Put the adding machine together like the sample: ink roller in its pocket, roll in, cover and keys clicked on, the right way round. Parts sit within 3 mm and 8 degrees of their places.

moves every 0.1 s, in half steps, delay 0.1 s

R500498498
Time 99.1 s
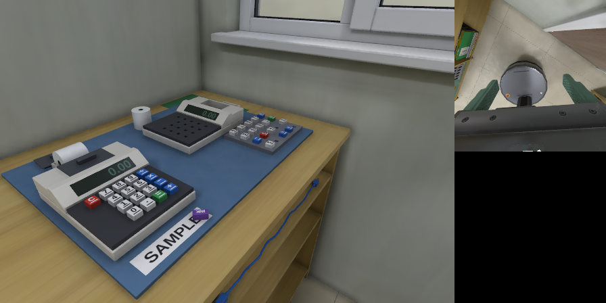C530 R672529345500600500600500499110e645434264

B502500503
B509501510
B518502521
R498502504 B527504532
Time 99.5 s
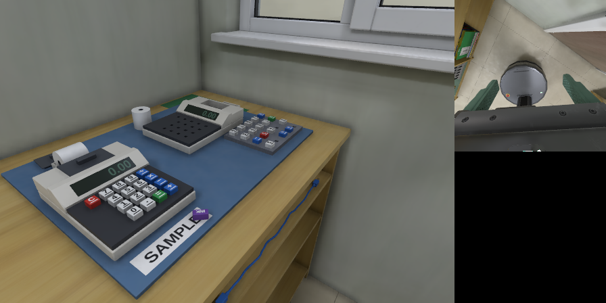C530 R670528347500600500600500501110e645434265

B534505541
B542506550
B548508558
B554509565
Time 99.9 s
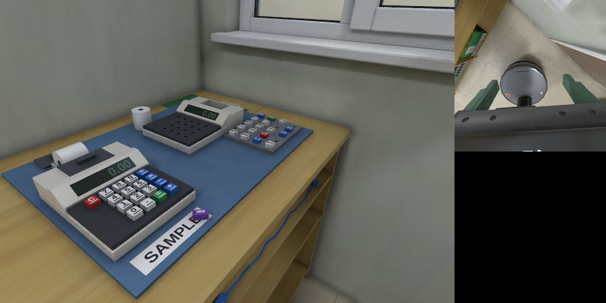C530 R650528366500600500599500515110e637434279

B559510570
B562511575
B564512578
B566512580
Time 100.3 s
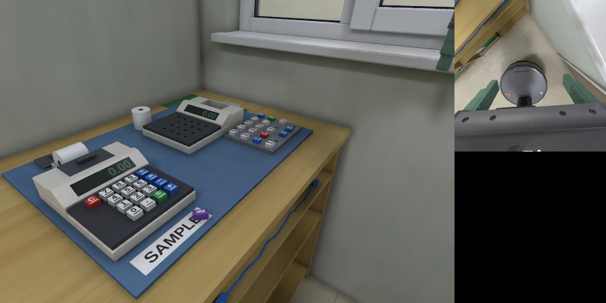C530 R614529390500600500593500536110e620434302

B567512580
B565512579
B563512577
B559511573
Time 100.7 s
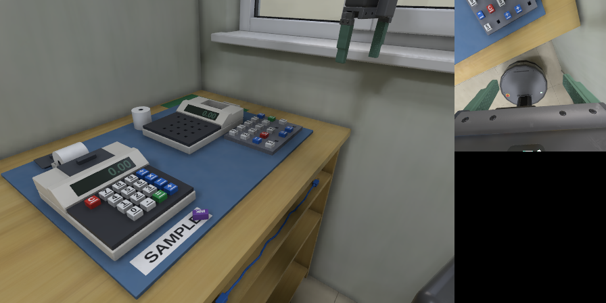C530 R568529407500600500582500557110e595434323

B555510567
B550508560
B544507552
B536505544
